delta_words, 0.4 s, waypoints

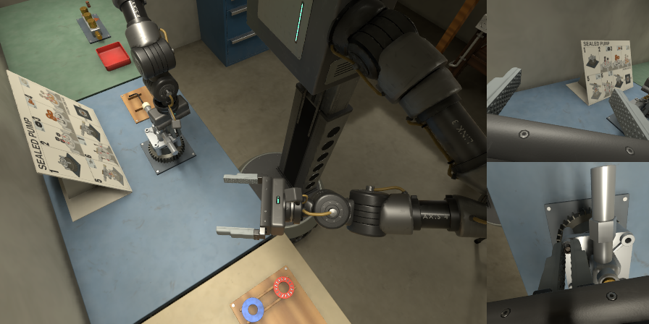R -210 750 587, 0 100 0, -78 0 -63, 9. L -30 564 256, -99 7 8, 8 5 100, 110. Base. Camera 868, 1 84 54, 100 -1 0

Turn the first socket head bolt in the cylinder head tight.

R up 1 cw 58 close 8 L right 0 B500500500
